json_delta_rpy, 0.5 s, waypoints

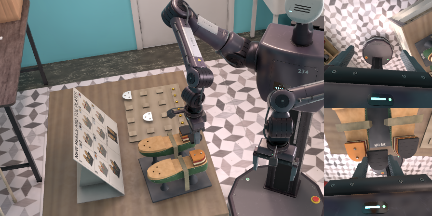R 377 -301 1017, -1 0 -100, -76 -66 1, 46. L 512 35 1108, 0 0 -100, 0 -100 0, 110. Base. Camera 1447 171 2241, -64 -36 -67, -43 90 -8

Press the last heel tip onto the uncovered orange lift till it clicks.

{"right": {"position": {"x": 2.2, "y": 8.7, "z": -2.9}, "rotation": {"roll": 0.5, "pitch": -0.3, "yaw": 0.0}, "grip": 0.31}, "left": {"position": {"x": -1.2, "y": -0.8, "z": 0.6}, "rotation": {"roll": -0.1, "pitch": -0.1, "yaw": 0.0}}}
